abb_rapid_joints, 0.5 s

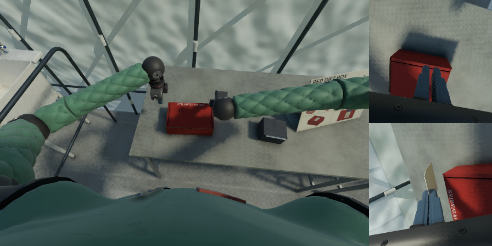R joints 71 45 -109 130 11 -82 13, 629 -129 197, 72 -3 -70, -70 2 -72, 0. L joints 39 41 -57 117 55 -100 -29, 628 153 177, 0 0 -100, 100 -1 0, 6. Torso joints 910. Base. Head 3 60. Camera 132 4 832, 50 3 -87, 6 -100 0
T_ROB_R: MoveAbsJ [71.2,45.0,-109.5,129.8,11.2,-82.3,13.5], vmax, fine, tool0;
T_ROB_R: g_MoveTo 0.0;
T_ROB_L: MoveAbsJ [39.0,41.1,-57.3,117.0,54.7,-100.2,-29.1], vmax, fine, tool0;
T_ROB_L: g_MoveTo 6.1;
Set_torso [909.6];
Set_base [0.0,0.0,0.0];
Set_head [3.2,59.7];

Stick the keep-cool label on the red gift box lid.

T_ROB_R: MoveAbsJ [64.6,31.8,-112.9,127.4,-5.2,-95.9,19.1], vmax, fine, tool0;
T_ROB_L: MoveAbsJ [39.0,41.0,-57.3,117.0,54.7,-100.2,-29.1], vmax, fine, tool0;
T_ROB_L: g_MoveTo 8.1;
Set_base [-0.1,0.0,0.0];
Set_head [3.1,59.6];
